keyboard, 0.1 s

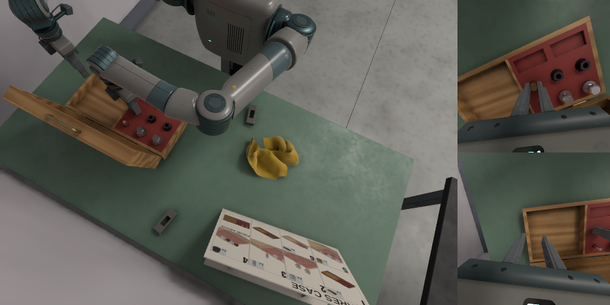R -515 772 590, 0 100 0, 74 0 -67, 44. L -323 836 467, 0 100 0, 74 0 -67, 20. Base. Camera 900, 4 94 33, 100 -4 0

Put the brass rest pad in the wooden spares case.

L> f2 x20
